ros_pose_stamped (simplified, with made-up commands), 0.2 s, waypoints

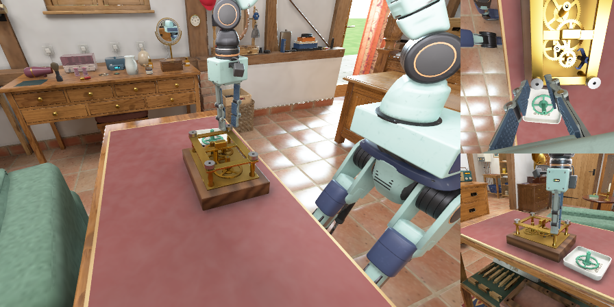R 447 -235 137, 0 0 -100, 97 25 0, 34. Base. Camera 673 398 428, -29 -81 -52, -94 35 -1
pose: {position: {x: 0.4474, y: -0.2346, z: 0.1374}, orientation: {x: -0.611, y: -0.791, z: -0.001, w: 0.001}}
gripper: {position: 0.0336}
base: {forward: 0.0000, left: 0.0000, turn_left: 0.000}

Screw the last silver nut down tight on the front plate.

pose: {position: {x: 0.4477, y: -0.2350, z: 0.1370}, orientation: {x: -0.522, y: -0.853, z: 0.000, w: 0.001}}
gripper: {position: 0.0146}
